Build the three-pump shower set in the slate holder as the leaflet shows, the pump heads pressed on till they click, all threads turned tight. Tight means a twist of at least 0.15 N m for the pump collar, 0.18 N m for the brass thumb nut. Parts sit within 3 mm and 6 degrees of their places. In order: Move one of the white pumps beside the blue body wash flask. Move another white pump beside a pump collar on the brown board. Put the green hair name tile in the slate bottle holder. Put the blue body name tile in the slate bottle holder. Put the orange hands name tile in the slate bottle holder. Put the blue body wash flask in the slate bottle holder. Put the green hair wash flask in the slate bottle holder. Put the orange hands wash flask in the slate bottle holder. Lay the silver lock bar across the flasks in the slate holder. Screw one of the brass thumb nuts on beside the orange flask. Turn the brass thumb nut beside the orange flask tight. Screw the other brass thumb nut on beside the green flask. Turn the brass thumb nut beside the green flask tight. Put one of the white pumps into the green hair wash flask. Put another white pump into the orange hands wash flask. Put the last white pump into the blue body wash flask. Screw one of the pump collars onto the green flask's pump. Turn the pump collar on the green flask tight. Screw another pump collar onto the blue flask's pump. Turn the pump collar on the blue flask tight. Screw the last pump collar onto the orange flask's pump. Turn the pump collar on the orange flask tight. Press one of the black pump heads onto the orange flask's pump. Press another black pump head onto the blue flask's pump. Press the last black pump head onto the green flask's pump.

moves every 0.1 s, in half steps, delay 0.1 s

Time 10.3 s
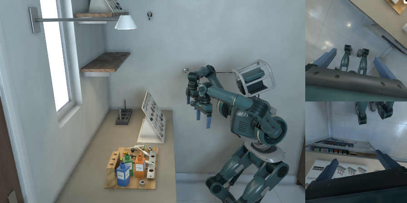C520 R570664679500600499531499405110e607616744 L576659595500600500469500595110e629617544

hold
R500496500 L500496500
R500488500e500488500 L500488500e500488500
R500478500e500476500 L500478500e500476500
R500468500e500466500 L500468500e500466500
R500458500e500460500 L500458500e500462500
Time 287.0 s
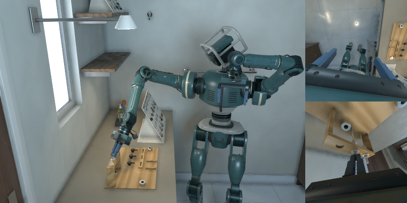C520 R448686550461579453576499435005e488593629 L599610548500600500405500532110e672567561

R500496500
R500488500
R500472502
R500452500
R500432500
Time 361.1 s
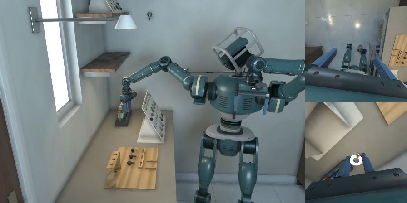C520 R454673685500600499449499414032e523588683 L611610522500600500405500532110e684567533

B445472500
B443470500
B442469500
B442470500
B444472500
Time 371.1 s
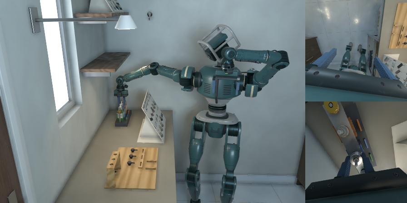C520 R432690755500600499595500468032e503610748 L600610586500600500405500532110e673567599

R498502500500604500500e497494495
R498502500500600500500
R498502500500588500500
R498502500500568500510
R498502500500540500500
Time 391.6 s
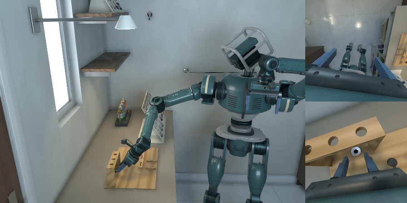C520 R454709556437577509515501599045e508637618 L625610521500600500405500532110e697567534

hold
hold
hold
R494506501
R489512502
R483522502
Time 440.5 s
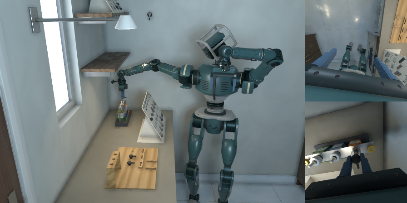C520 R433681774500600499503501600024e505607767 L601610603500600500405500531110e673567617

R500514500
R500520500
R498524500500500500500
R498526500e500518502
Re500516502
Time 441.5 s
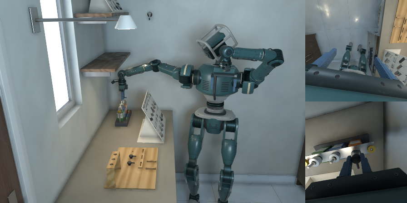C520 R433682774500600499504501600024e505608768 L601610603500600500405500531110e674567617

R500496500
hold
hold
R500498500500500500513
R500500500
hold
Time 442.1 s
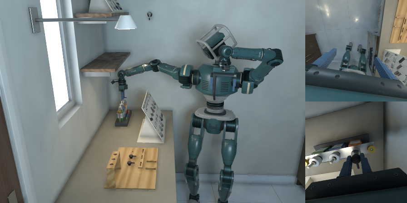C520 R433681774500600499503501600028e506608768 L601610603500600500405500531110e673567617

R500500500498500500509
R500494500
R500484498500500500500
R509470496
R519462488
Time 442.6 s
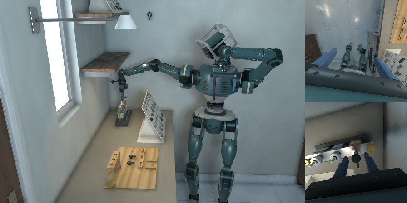C520 R433680774500600498503502600046e506607768 L601610603500600500405500531110e673567617

R533466467
R543480443
R544498414e529476515
R541512395
R535520383
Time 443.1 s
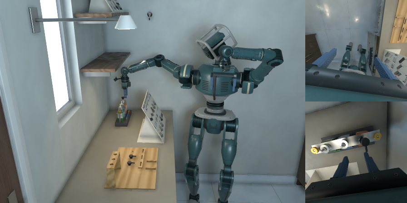C520 R442673762500600499504501600046e514599772 L601610603500600500405500531110e673567617

R533522383
R532522380
R532522380e472502479
R530524380
R523528382
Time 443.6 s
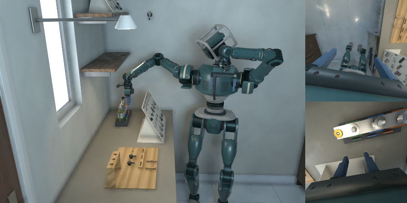C520 R451679730500600499504501600046e510596768 L601610603500600500405500531110e673567617

R510538387
R494546391500502502500
R484552397
R484550407
R487538429
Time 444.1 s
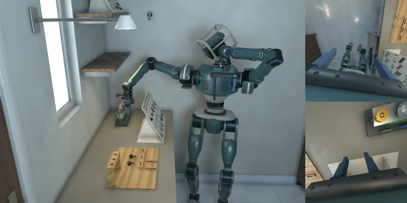C520 R452689700500600499505501600046e494602754 L601610603500600500405500531110e673567617

R491524454
R495510478
hold
hold
hold
B503501500
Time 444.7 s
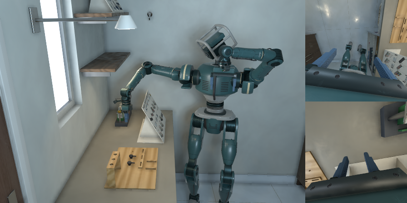C520 R450695689500600499505501600046e489608745 L601610603500600500405500531110e673567617

B511505500
B522510500
R499500496 B533515500
B543519499
B551522499
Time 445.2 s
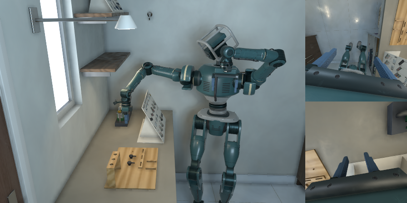C520 R451695680500600499504501600046e490608736 L602610595500600500405500531110e674567608

B556524499
B558526499
B559526499
B557525500
B552523500
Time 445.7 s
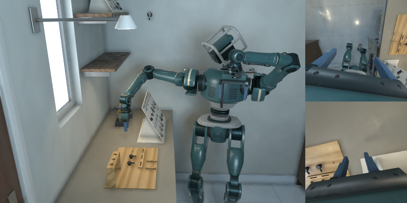C520 R454695648500600499505501600046e493608704 L605610562500600500405500532110e677567575

B545520499
B537516499
B527512500
B515507500
hold
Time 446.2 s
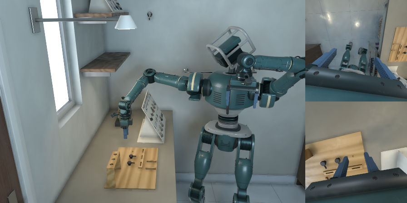C520 R457695623500600499505501600046e496608680 L607610537500600500405500532110e680567550

hold
hold
hold
hold
hold
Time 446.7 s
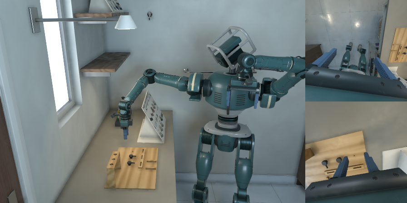C520 R457695623500600499505501600046e496608679 L607610536500600500405500532110e680567549

hold
R504504484
R507510463
R514520433
R517526412
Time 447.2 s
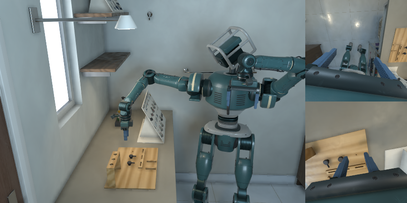C520 R458696619500600499505501600046e495609676 L607610536500600500405500532110e680567549

R523530397
R525532389
R524532391
R521528398
R516520424
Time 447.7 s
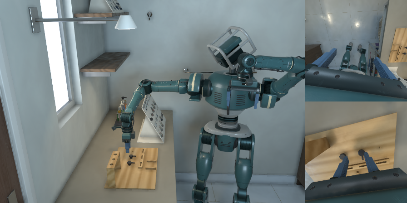C520 R463704592500600500505500600046e489623658 L607610536500600500405500532110e680567549

R510512451
R505506479
hold
hold
hold
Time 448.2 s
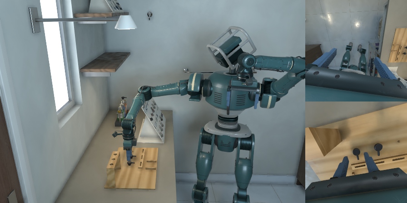C520 R466707580500600499505501600046e488629648 L607610536500600500405500532110e680567549

hold
hold
R500500502
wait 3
R500508500
R498518500
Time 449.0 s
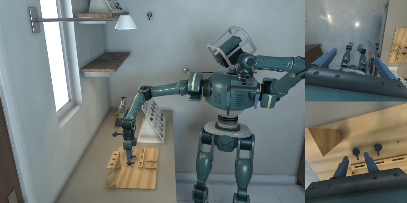C520 R466707580500600499505501600046e488628648 L607610536500600500405500532110e680567549

R498530500
R500538500
R500540500
R500534500
R500524500
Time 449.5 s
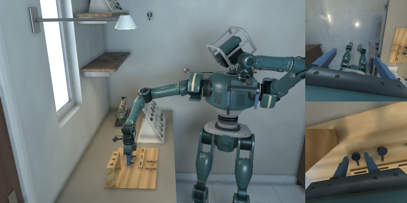C520 R466716580500600499505501600046e488632646 L607610536500600500405500532110e680567549

R500514500498500500460
R500506502500500500460
R500502500500500500460
R500500500500500500466
hold
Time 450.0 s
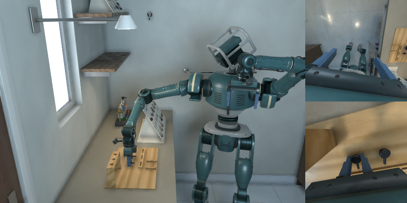C520 R466719580500600499505501600025e489633645 L607610536500600500405500532110e680567549

hold
R500498500
R500492500
R500482500
R499468506
R498456516
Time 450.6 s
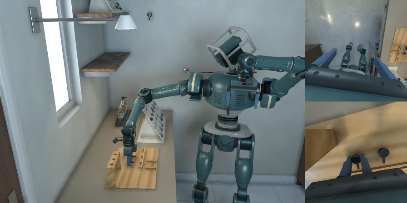C520 R466717580500600499505501600024e489632646 L607610536500600500405500532110e680567549

R494446542
R491440570
R488438594
R486436608
R484434616
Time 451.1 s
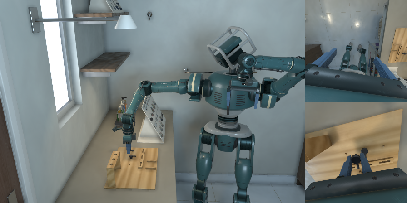C520 R464702595500600499505501600024e489621661 L607610536500600500405500532110e680567549

R486432618e539438594
R486434616e547444587
R486438616e551448578
R485450620e553452569
R483462621e553462560
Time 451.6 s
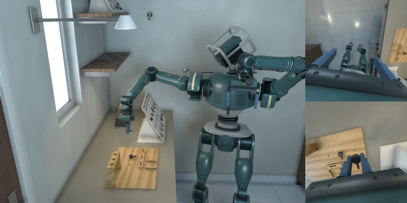C520 R460685626500600498505502600024e500604684 L607610536500600500405500532110e680567549

R484480626e553470554
R483492630500498500500e550480547
R483498630e544488539
R483500630e537498534
R482500632e536502531
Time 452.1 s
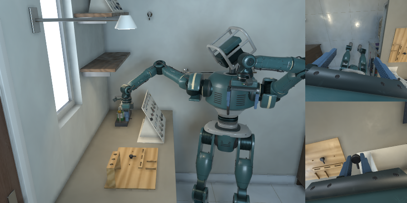C520 R456680660500600498504502600024e514597699 L607610536500600500405500532110e680567549

R483500630e527508525
R484500624e521514522
R485500612502500500500e515518516
R490500584
R493500554
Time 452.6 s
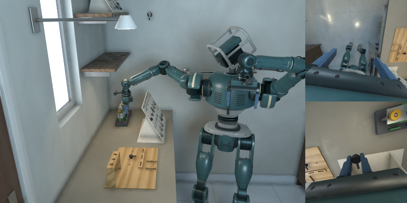C520 R451680693500600498504502600024e521600706 L607610536500600500405500532110e680567549

R496500526
hold
hold
hold
hold
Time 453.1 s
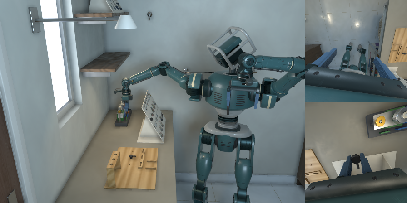C520 R450680701499600499504501600024e521601706 L607610536500600500405500532110e680567549

hold
R500500498
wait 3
B496498500
B487494500
B475488500
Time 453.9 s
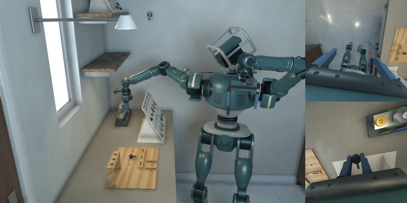C520 R450680701499600499504501600024e521601707 L607610536500600500405500532110e680567549

B463482501
B453477501
B447475501
B445474500
B447475500
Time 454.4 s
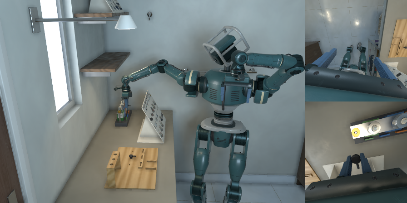C520 R447680723499600499504501600024e518601729 L604610559500600500405500532110e677567572

B453477500
B461481501
B473487501
B487494500
hold
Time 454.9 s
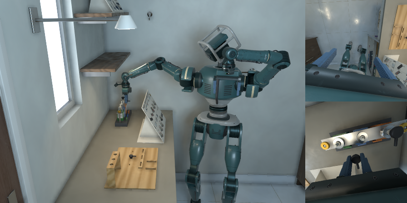C520 R444680749499600498504502600024e515601754 L601609585500600500405501532110e674567598

hold
hold
R500500502
hold
hold
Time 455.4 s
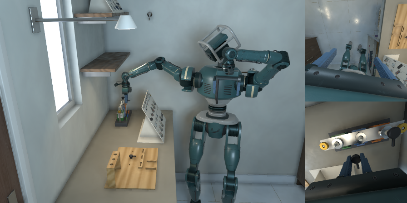C520 R444680749499600499504501600024e515601755 L601610585500600500405500532110e674567598

R498498500
R490496506
R478492513
R464488520
R453486523
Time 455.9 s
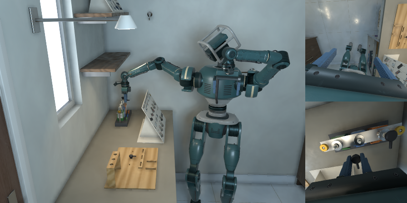C520 R441679751499600498504502600024e513601754 L601610585500600500405500532110e674567598

R457490522
R471496516
R485500509
hold
hold
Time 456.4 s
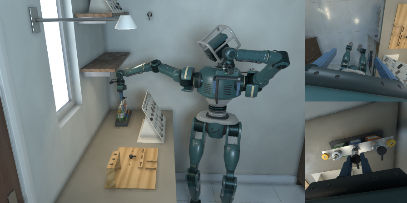C520 R433677755499600498504502600024e506605749 L601610585500600500405500532110e674567599

hold
R500502502499502487500
R500506502500502475500
R499510498498500473500
R499508498499500477500
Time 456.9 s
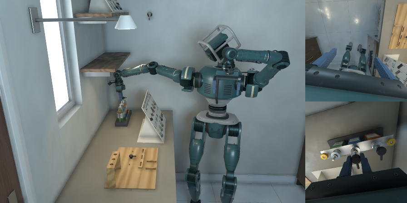C520 R432678756510599498504502600024e500608744 L601610585500600500405500532110e674567599

R500506498501500486500
R500506498
R502504500
R504502501500500502500
R505502503500500510500
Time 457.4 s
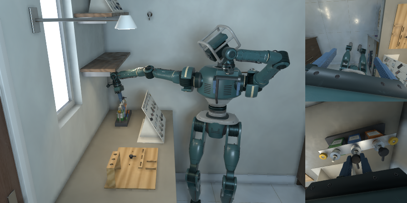C520 R432679755519598498504501600024e493614735 L601610585500600500405500532110e674567599

R504502501500500518500
R504500501501500523500
R502500500501500523500
R502502500501500515500
R500502500501500506500
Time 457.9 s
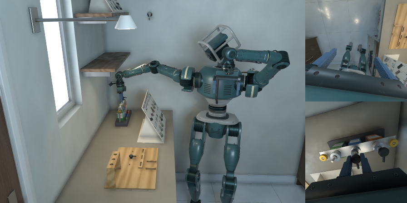C520 R433680755501600498504502600024e504607747 L601610585500600500405500532110e674567599

hold
R498502500
R498502500
hold
hold
R500504500
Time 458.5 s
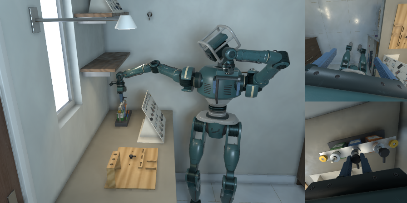C520 R433681755500600499504501600024e505606748 L601610585500600500405500532110e674567599

R500510500
R500514500
R500516500
R500520500
R500524500
